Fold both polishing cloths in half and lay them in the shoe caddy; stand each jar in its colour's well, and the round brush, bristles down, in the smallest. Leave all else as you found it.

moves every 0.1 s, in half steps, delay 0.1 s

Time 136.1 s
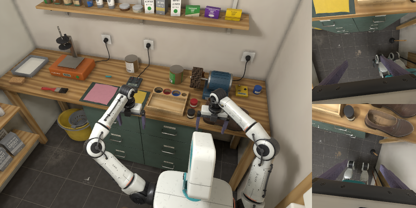C546 R569746436500600500598500480128e609693373 L460748447500600500598500480128e427704384

hold
R500496500 L500496500
R500486500e500486500 L500486500e500486500
R500472500e500470500 L500472500e500470500
R500458500e500460500 L500458500e500460500
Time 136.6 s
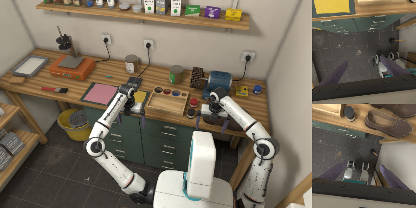C546 R569744436500600500598500480128e609692373 L460745447500600500598500480128e427703384

R500450500e497458501 L500450500e504456502
R500450500e497458501 L500450500e504454500
R500456500e500458500 L500456500e502458501
R500458500e500458500 L500458500e500458500
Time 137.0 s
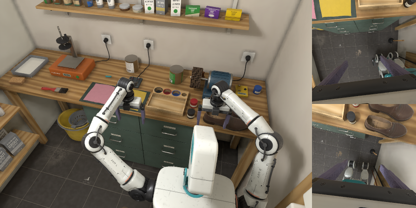C546 R570733436500600500598500480128e608683373 L460735447500600500598500480128e428694384

R500460500e500458500 L500460500e500458500
R500462500e500458500 L500460500e498460499
R500460500e500458500 L500460500e498460499
R500456500e500458500 L500458500e500458500
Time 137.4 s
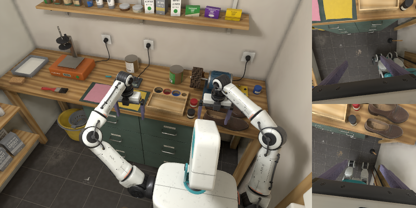C546 R570724436500600500598500480128e608674373 L460726447500600500598500480128e428685384

R500458500e500458500 L500460500e500458500
R500462500e502458501 L500462500e498460499
R500470500e504458500 L500470500e496462500
R500482500e504470500 L500482500e496474500
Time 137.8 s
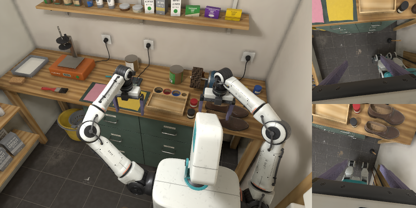C546 R570715436500600500598500480128e608665373 L460717447500600500598500480128e428675384

hold
hold
hold
hold
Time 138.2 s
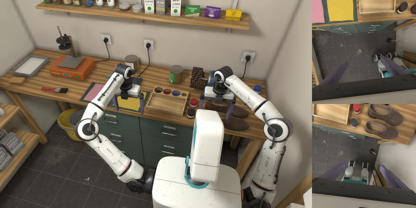C546 R570714436500600500598500480128e609661373 L460716447500600500598500480128e427672384

L500498500
B500500502
B501500507
B502500516
B504500525
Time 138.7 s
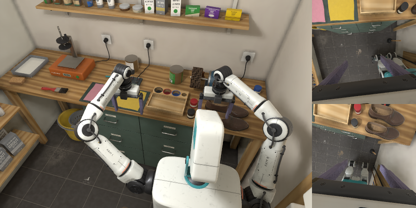C546 R568714436500600500598500481128e608661374 L459716446500600500598500481128e427672384

R497500501 L498500499 B505500534
L498500499 B506500543
B507500551
L498500499 B508501557
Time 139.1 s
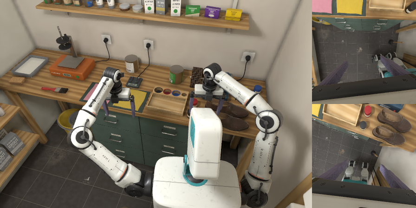C546 R558714441500600500600500490128e604661383 L449716441500600500600500491128e422672375

L498500499 B509501563
R497500501 B510501568
B510500573
B511501577
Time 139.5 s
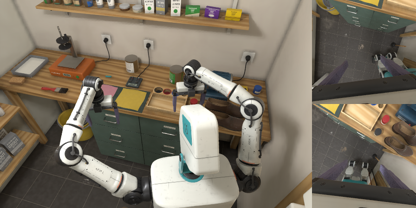C546 R537714448500600500600500509128e593661400 L430716427500600500600500510128e416672357

B511501579
B511501581
B511501581
B511501581
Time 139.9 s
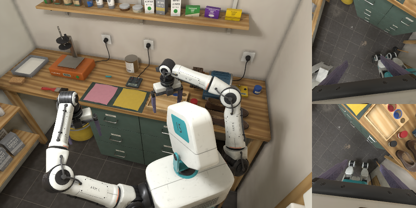C546 R510714451500600500594500533128e576661417 L410716404500600500594500533128e414672333

B511500579
B511500577
B511501573
B510501568
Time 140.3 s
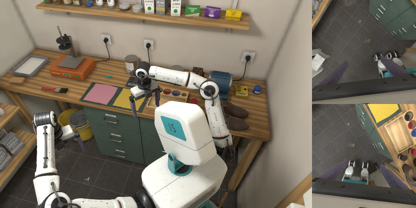C546 R480714446500600500582500557128e554661430 L396716375500600500582500557128e418672309

B509501563
B508500557
B507500550
R502500501 B505500542
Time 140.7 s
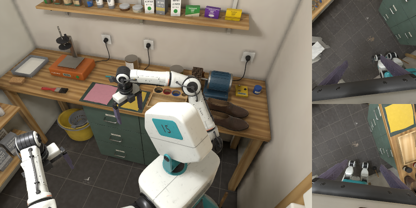C546 R460714437500600500570500571128e535661436 L391716352500600500570500571128e425672292

B504500534
B504500526
L501500503 B503500517
R501500503 L500500504
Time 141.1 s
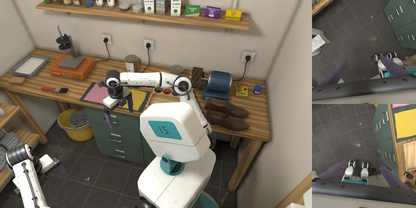C546 R451714432500600500563500578128e525661438 L390715340500600500563500578128e430672282

B503500501
B510500500
B519500500
B528500500
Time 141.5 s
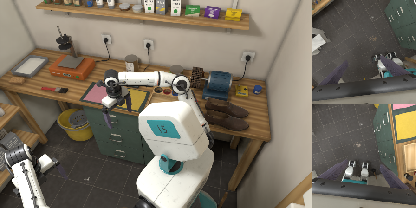C546 R448714433500600500563500578128e522661439 L388715341500600500563500578128e429672283

B536500500
B543500500
B549500500
B555500500
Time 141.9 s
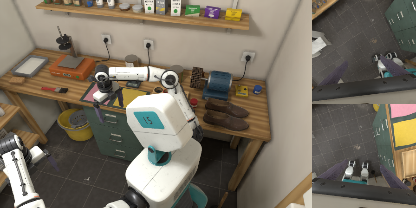C546 R435714444500600500563500578128e511661448 L375715352500600500563500578128e418672292

B560500499
B564500499
B567500500
B569500500
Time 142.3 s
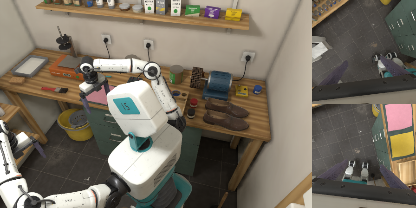C546 R415714461500600500563500578128e491661465 L354715369500600500563500578128e398672308

B570500499
B569500499
B568500500
B567500500
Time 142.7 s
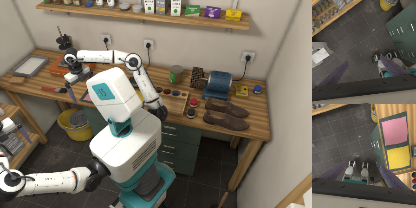C546 R391714480500600500563500578128e467661484 L330716389500600500563500578128e374672328

B564500500
B559500499
B554500499
B548500500
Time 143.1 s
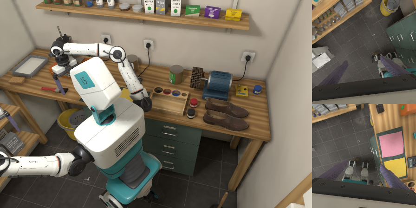C546 R370714497500600500563500578128e446661501 L309716406500600500563500578128e352672345

B541500500
B534500500
B526500500
B518500500
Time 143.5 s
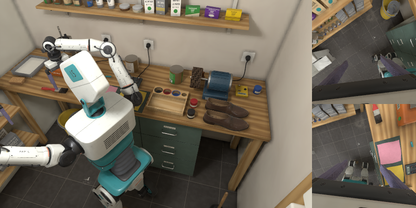C546 R356714508500600500563500578128e431661513 L296716417500600500563500578128e338672357

B509500500
B503500498
B500500492
B500500484
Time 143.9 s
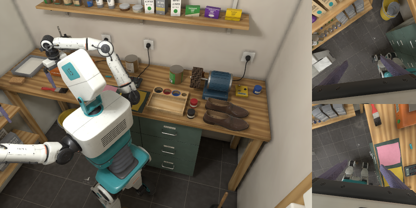C546 R354714511500600500563500577128e427661516 L293716419500600500563500578128e333672361

B500500475
L498500504 B500500467
R502500501 B500500459
B500500452
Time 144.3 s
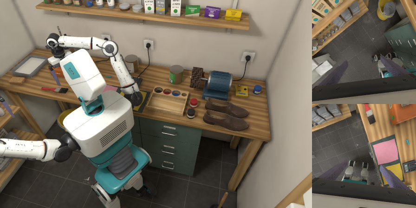C546 R360714515500600500569500573128e434661516 L293716429500600500568500573128e329672368

B500500445
B500500439
R502500501 B501500434
L501500503 B500500429
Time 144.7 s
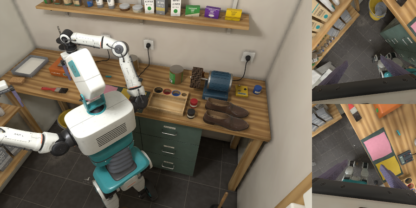C546 R375714526500600500579500561128e448661514 L294715451500600500579500561128e320672385

B500500425
B500500422
B500500420
B500500419
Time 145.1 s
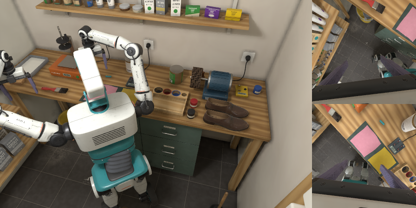C546 R401714536500600500592500538128e467661508 L304715485500600500592500539128e313672411

B500500418
B500500418
B500500420
B500500423
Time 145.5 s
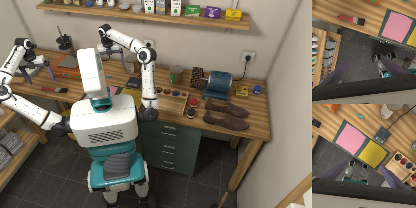C546 R425714540500600500598500518128e485661496 L319716511500600500598500518128e312672440

B500500426
B500500429
B500500434
B500500440
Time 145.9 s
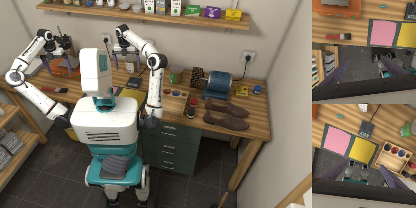C546 R453714537500600500600500492128e498661482 L343715536500600500600500492128e317672466

L498500499 B500500446
B500500452
L498500499 B500500460
B500500468
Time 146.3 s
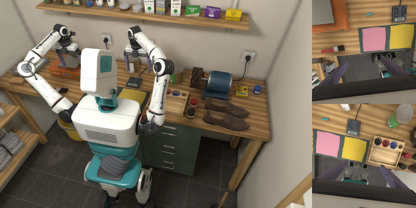C546 R470714532500600500597500477128e506661469 L361715548500600500597500477128e325672485

R497500501 L498500499 B500500476
B500500485
L498500499 B500500493
hold
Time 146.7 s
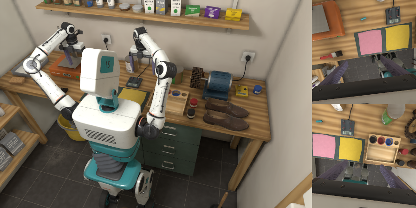C546 R476714530500600500596500470128e509661464 L369715552500600500596500471128e329672492

hold
hold
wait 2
L496500500
L489498500501500498500
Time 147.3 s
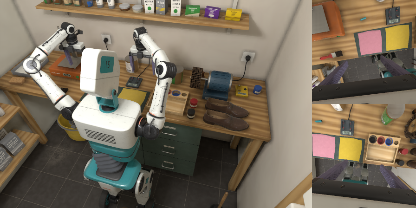C546 R476714529500600500595500470128e509661463 L368715552500600500596500471128e329672492

L483496499
L474496500502498496500e487502484
L466496499504498495500e483502478
L458494497504498495500e478506475
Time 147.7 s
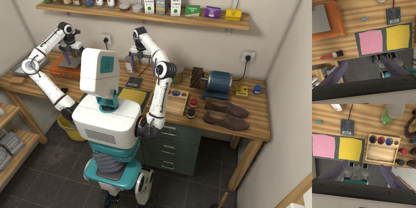C546 R476714529500600500596500470128e509661463 L365715552502600501596499471128e327673491

L450496496503500493500e474510474
L445498496504500491500e471514470
L442502493504500491500e470518468
L437506490504500491500e468522467
